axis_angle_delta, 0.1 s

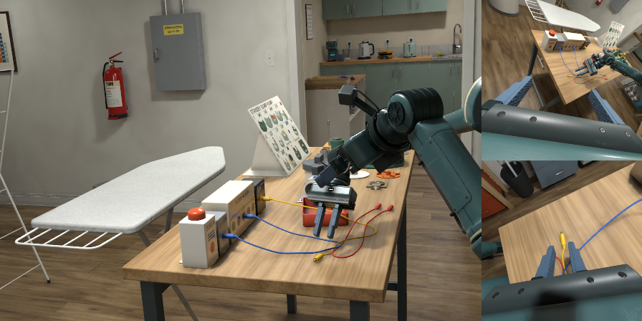R 463 -257 911, 29 56 -78, 89 -46 0, 26. L 435 118 1173, 40 -74 -54, -76 -60 26, 110. Base. Camera 521 1094 1415, 10 -97 -22, -99 -8 -7

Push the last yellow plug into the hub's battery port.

right position: 1.0 2.0 -2.2; rotation: -0.04 -0.15 -0.99 0.6
left position: 0.0 0.0 0.0
base: 0.0 0.0 0.0
